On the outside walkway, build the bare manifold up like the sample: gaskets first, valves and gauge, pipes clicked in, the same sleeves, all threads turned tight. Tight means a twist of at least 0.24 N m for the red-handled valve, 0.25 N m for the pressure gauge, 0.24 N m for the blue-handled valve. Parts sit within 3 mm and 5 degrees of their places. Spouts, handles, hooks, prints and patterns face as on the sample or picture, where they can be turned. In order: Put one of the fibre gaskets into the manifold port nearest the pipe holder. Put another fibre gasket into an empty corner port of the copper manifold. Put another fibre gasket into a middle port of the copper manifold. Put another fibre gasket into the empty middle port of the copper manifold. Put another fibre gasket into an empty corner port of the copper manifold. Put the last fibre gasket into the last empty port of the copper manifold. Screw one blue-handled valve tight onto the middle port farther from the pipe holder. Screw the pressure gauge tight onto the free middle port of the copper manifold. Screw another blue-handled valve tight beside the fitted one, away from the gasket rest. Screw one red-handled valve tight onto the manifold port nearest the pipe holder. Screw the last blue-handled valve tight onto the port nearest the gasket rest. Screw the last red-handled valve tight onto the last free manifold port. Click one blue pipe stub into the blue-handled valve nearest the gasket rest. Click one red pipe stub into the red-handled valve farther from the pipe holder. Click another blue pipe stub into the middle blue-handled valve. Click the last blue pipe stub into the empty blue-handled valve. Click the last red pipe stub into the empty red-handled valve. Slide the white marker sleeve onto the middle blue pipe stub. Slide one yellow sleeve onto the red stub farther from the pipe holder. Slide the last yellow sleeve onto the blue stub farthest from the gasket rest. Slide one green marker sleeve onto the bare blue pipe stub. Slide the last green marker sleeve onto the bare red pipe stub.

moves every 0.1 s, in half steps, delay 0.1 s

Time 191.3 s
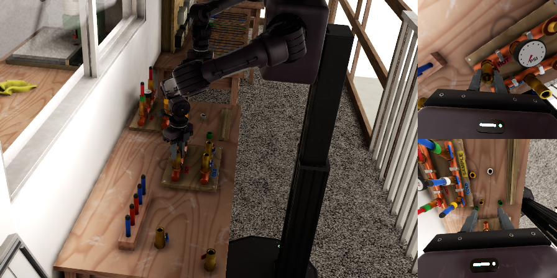C531 R502714728500600500600500490046e557622770 L485749627500600500576500565025e496640566

L499500502500608500500
L499500502500608500500
L501500502500608500500
L501500502500604500500e493484519
L501500502500590500500
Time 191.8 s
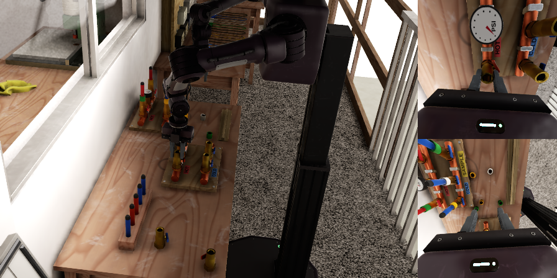C531 R502714728500600500600500490046e557622770 L485749627500600500595500470025e493632571

L501500502500570500500
L501500502500548500500
L502500501500530500500
L502500501500518500500
hold
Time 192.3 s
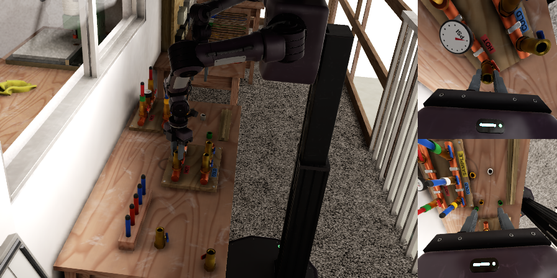C531 R502714729500600500600500490046e557622770 L485749628500600500571500429026e492629573

hold
L500500500500502500514
hold
hold
L502500499500502500500
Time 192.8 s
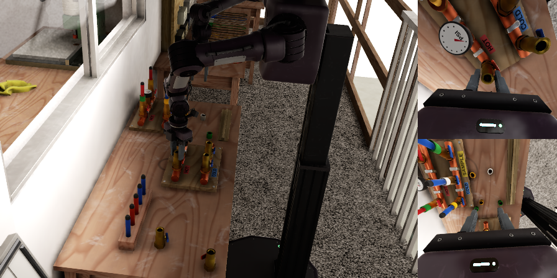C531 R502714729500600500600500490046e557622770 L485749628500600500569500428039e491628574

hold
hold
hold
L501472498500490500500
L500448492500472500500
L500452477500440500500
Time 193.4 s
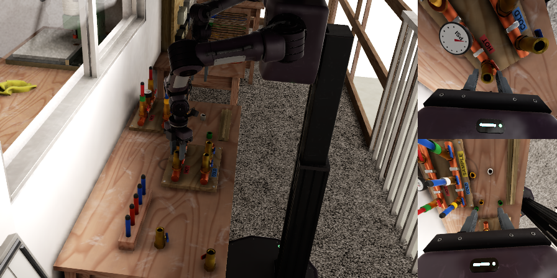C531 R502714729500600500600500490046e557622770 L485746628500600500571500429040e491627573

L499470458500410500506
L499484442500396500500
L497488433500394500500
L495490426500394500500
L496494422500394500500
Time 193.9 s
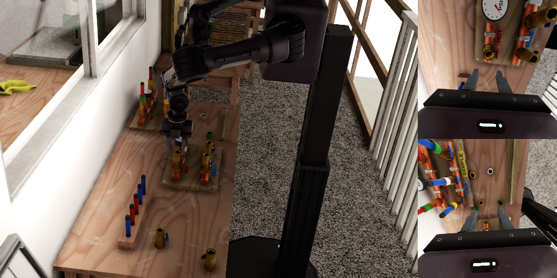C531 R502714728500600500600500490046e557622770 L484738616500600500600500502040e496626556

L495496418500394500500
L495498418500394500500
L494500415500394500500
L496502416500394500500e549498443
L494502415500394500500e546494450
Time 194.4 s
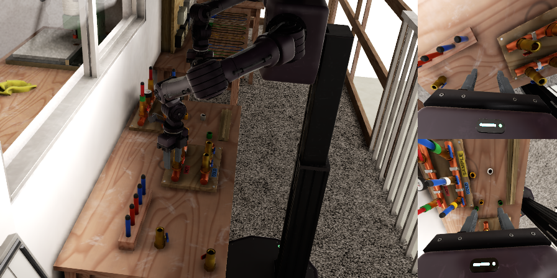C531 R502714728500600500600500490046e557622770 L482737594500600500551500586046e509628537

L494504414500396500500
L494506414500394500500
L494508415500394500500
L494510415498394499500
L495512418498394499500
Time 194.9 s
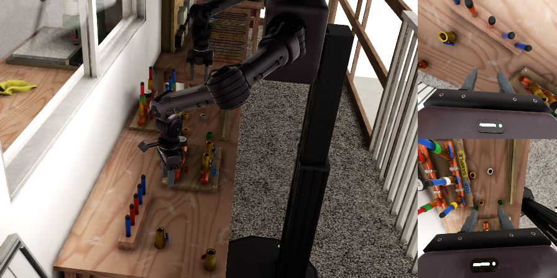C531 R502714728500600500600500490046e557622770 L480738570500600501455499589046e522628524

L495514418499394502500
L495516420499396502500e525494484
L495520424500396500500
L494522428500394500500
L497530435500394500500
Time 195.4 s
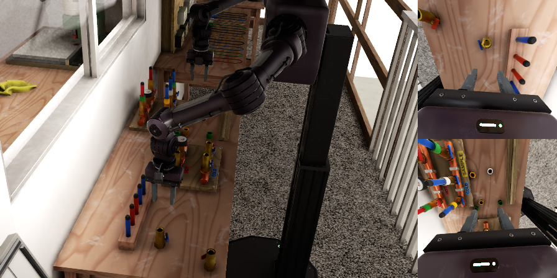C531 R502714728500600500600500490046e557622770 L478742548500600500401500510046e530628519

L499534444500398500500
L498536460500414500500
L499534479500434500500
L500522492500462500500
hold
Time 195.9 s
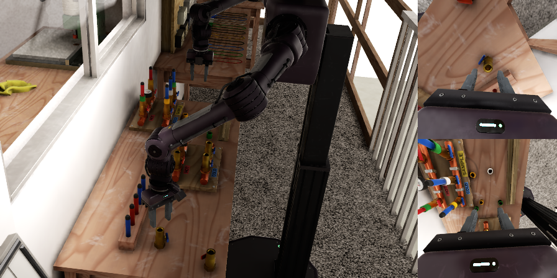C531 R502714728500600500600500490046e557622770 L477751535500600500427500431046e531633520

hold
hold
hold
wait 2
L501500502
hold
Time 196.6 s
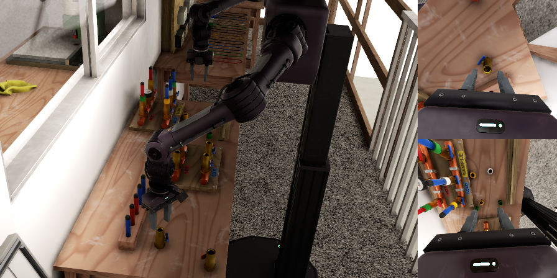C531 R502714728500600500600500490046e557622770 L477752535500600500431500427046e531633520

hold
hold
L502518501498498501500
L499538502498496501500
L499544502
L502538501
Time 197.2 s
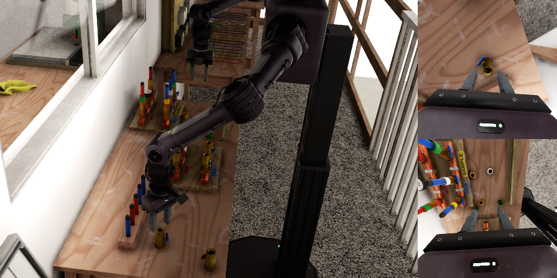C531 R502714728500600500600500490046e557622770 L477756535500600499432499426046e530635522

L502530499
L504522501e487508511
L502512501
hold
hold
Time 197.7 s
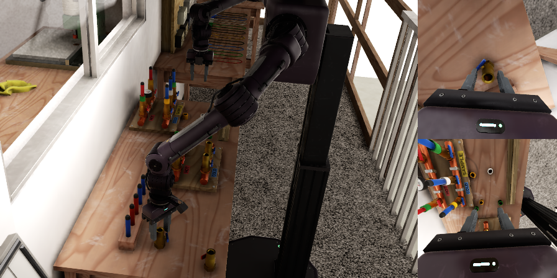C531 R502714728500600500600500490046e557622770 L477763535500600499433499426046e526639525

L502500501500500500460
L502500499500500500460
L502500501500500500460
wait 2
L502500501500500500464
hold
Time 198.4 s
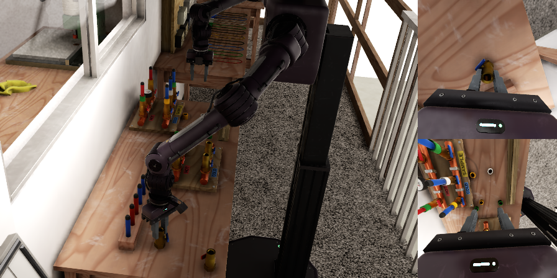C531 R502714728500600500600500490046e557622770 L477763535500600499433499426025e526639525

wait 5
L504466509502502501500
L508434523
L515420545500504500500
L523428568500506500500
L525438583500508500500
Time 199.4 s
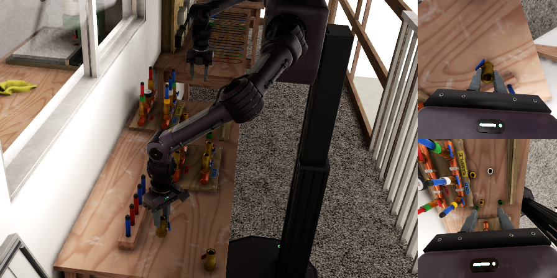C531 R502714728500600500600500490046e557622770 L479752541500600500431500427025e531633521

L528448588500508500500
L529456593500506500500
L532462596501506498500
L532466598501506498500e471502515
L530468597500506500500e463506523
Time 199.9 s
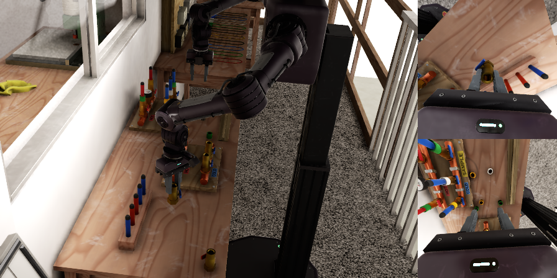C531 R502714728500600500600500490046e557622770 L486738565500600500427500432025e531631520

L529470599500506500500e459514528
L531474600500506500500e453516535
L533478600500506500500e446518546
L533478600e444520553
L531480601502504501500e439512564
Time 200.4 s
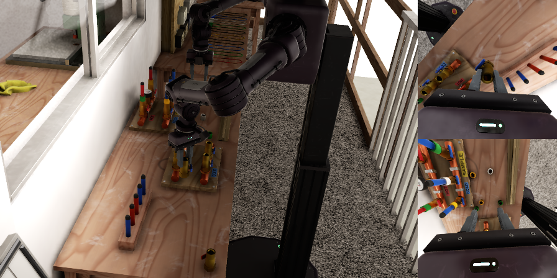C531 R502714728500600500600500490046e557622770 L494731592500600499423499436025e518634529

L533482602502506499500e429494578
L533484600501506498500e424478591
L533486600500506500500e426468606
L533490600500506500500e437470611
L531492600500506500500e450472617
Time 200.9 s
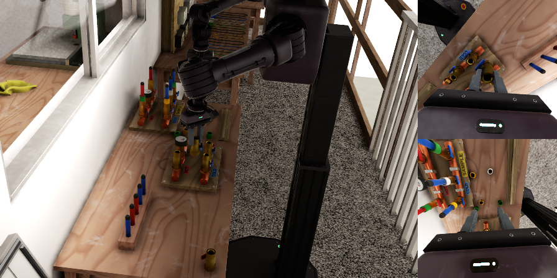C531 R502714728500600500600500490046e557622770 L502726620500600500420500440025e499632552

L533492602500506500500e464484619
L533496602502506501500e477484618
L533502600502508501500e488492613
L532506598500508500500e502508610
L534516598501506498500e512522603
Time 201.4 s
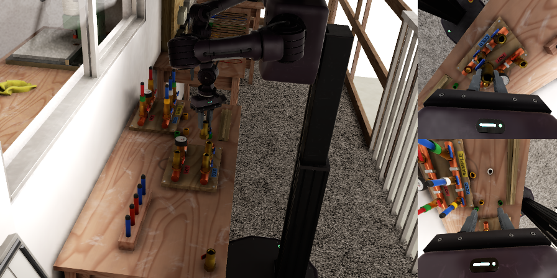C531 R502714729500600500600500490046e557622770 L510725648500600499416499445025e490627584

L531526591502508501500e520528594
L524536566502508501500e521528570
L514540541e517524544
L506526516502502501500
hold
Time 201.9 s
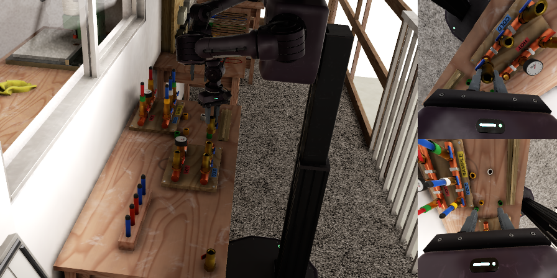C531 R502714729500600500600500490046e557622770 L517733669500600499413500450025e495634606

hold
hold
hold
hold
hold
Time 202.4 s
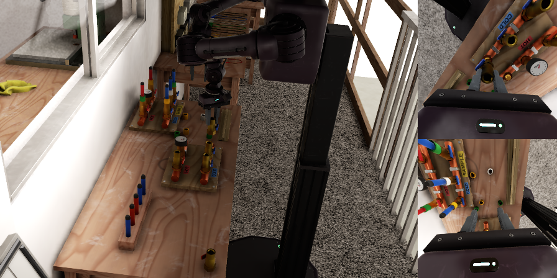C531 R502714729500600500600500490046e557622770 L517734670500600500413500451025e495634607

L501500496
hold
hold
hold
L503522497
L503546497
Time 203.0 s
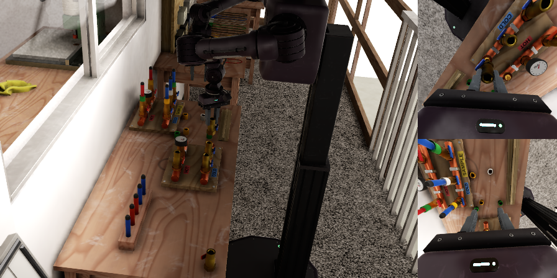C531 R502714729500600500600500490046e557622770 L517734670500600500413500451025e495634607

L502550499
L502542499
L502532499
L501524498
L503512497
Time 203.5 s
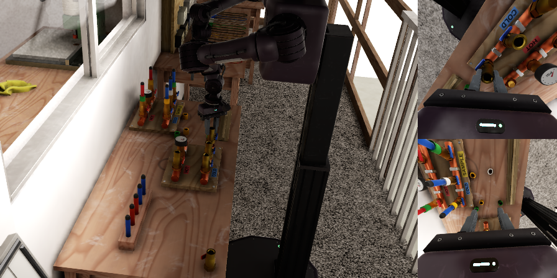C531 R502714729500600500600500490046e557622770 L517746670500600500413500451025e498641608

L501504496
hold
hold
L503502497500548500500
L503502497500594500500e498482514
L501502498500612500500e500494508
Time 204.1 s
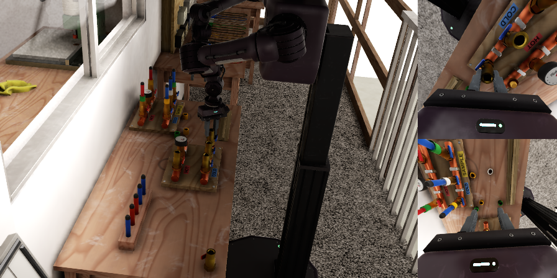C531 R502714729500600500600500490046e557622770 L517747670500600500407500463025e498641609

L501502498500612500500e501502502
L501502498500612500500e502504501
L501502498500612500500e501498504
L501502498500612500500e501500504
L501502498499612502500e502506501
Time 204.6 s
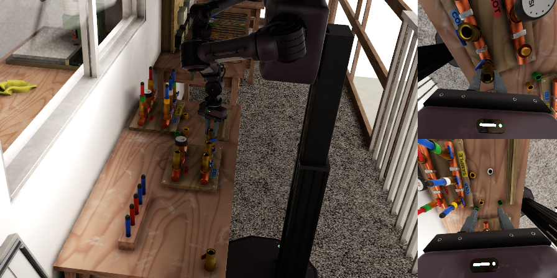C531 R502714729500600500600500490046e557622770 L517747670500600500422500563025e498639610

L501502498500612500500e501502502
L501502498500614500500e499496502
L501502498500614500500e499498502
L501502498500612500500e500500500
L501502498500612500500e501504498
